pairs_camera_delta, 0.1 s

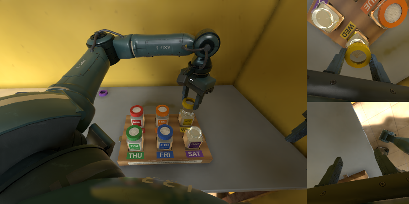R 368 124 279, 0 76 65, -22 64 -74, 70. L 142 -1 442, 2 75 67, -50 -57 65, 51. Base. Head 40 41. Camera 444, 0 -75 -66

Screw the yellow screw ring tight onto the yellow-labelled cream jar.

R: position x=+0 y=+0 z=+0 | L: position x=+1 y=+4 z=+3 rotation rx=+0.2 ry=-0.1 rz=+0.0 grip=-10 | base forward=+0 left=+0 turn_left=+0.0
